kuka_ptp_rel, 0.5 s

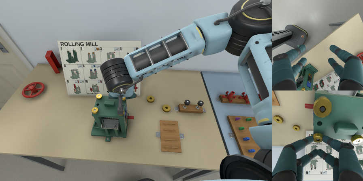R joints 108 24 -113 116 -107 76 -160, 461 -62 1052, 43 -11 -90, 25 97 0, 16, tips 19 -15 129, 19 17 130, -19 5 127, -19 -4 127. L joints 120 99 -104 125 -84 105 58, 334 399 1128, -1 -1 -100, 87 50 -1, 56, tips 19 36 131, 19 -36 131, -19 -36 131, -19 36 131. Torso joints 793. Base. Camera 126 -19 1487, 60 -17 -78, -28 -96 0

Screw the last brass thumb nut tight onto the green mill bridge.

R: PTP_REL {A1 -4.93, A2 -12.15, A3 3.54, A4 -20.22, A5 16.57, A6 18.85, A7 41.36}
R: GRIP(0.7)
L: PTP_REL {A1 -0.02, A2 -0.26, A3 -0.04, A4 -0.04, A5 0.05, A6 -0.05, A7 0.20}
L: GRIP(56.4)
